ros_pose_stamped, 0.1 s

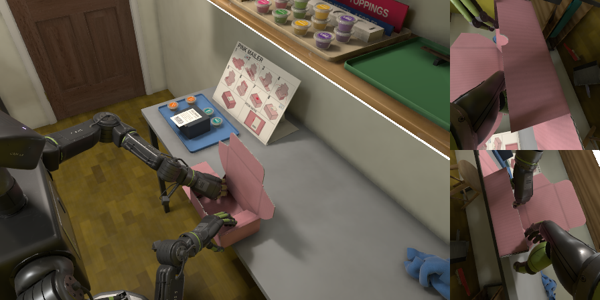R 482 -118 862, 60 -17 -78, 65 67 35, 63, tips 15 8 125, 22 87 125, 4 87 125, -13 85 122, -27 87 109. L 572 70 821, 63 26 -73, -39 92 0, 0, tips 12 -39 124, 19 -51 126, 4 -50 125, -13 -49 122, -29 -49 109. Base. Camera 188 -631 1775, 37 63 -68, 87 -50 0
right_pose: {position: {x: 0.4819, y: -0.1179, z: 0.8617}, orientation: {x: 0.401, y: 0.856, z: 0.052, w: 0.324}}
right_gripper: {position: 0.0633}
right_thumb: {thumb_x: 0.0148, thumb_y: 0.0083, thumb_z: 0.1245}
right_index: {index_x: 0.0216, index_y: 0.0865, index_z: 0.1250}
right_middle: {middle_x: 0.0041, middle_y: 0.0867, middle_z: 0.1248}
right_ring: {ring_x: -0.0126, ring_y: 0.0854, ring_z: 0.1215}
right_little: {little_x: -0.0272, little_y: 0.0874, little_z: 0.1094}
left_pose: {position: {x: 0.5720, y: 0.0703, z: 0.8215}, orientation: {x: -0.185, y: 0.912, z: 0.072, w: 0.360}}
left_gripper: {position: 0.0000}
left_thumb: {thumb_x: 0.0115, thumb_y: -0.0386, thumb_z: 0.1235}
left_index: {index_x: 0.0193, index_y: -0.0512, index_z: 0.1256}
left_middle: {middle_x: 0.0037, middle_y: -0.0504, middle_z: 0.1247}
left_ring: {ring_x: -0.0130, ring_y: -0.0492, ring_z: 0.1222}
left_little: {little_x: -0.0287, little_y: -0.0487, little_z: 0.1091}
base: {forward: 0.0000, left: 0.0000, turn_left: 0.000}

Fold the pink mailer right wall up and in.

right_pose: {position: {x: 0.4866, y: -0.1236, z: 0.8580}, orientation: {x: 0.343, y: 0.882, z: 0.041, w: 0.322}}
right_gripper: {position: 0.0589}
right_thumb: {thumb_x: 0.0148, thumb_y: 0.0133, thumb_z: 0.1245}
right_index: {index_x: 0.0222, index_y: 0.0850, index_z: 0.1252}
right_middle: {middle_x: 0.0041, middle_y: 0.0874, middle_z: 0.1258}
right_ring: {ring_x: -0.0126, ring_y: 0.0804, ring_z: 0.1215}
right_little: {little_x: -0.0272, little_y: 0.0834, little_z: 0.1094}
left_pose: {position: {x: 0.5702, y: 0.0709, z: 0.8126}, orientation: {x: -0.184, y: 0.914, z: 0.073, w: 0.354}}
left_thumb: {thumb_x: 0.0186, thumb_y: -0.0667, thumb_z: 0.1107}
left_index: {index_x: 0.0195, index_y: -0.0346, index_z: 0.1183}
left_middle: {middle_x: 0.0044, middle_y: -0.0436, middle_z: 0.1213}
left_ring: {ring_x: -0.0122, ring_y: -0.0459, ring_z: 0.1208}
left_little: {little_x: -0.0288, little_y: -0.0487, little_z: 0.1087}
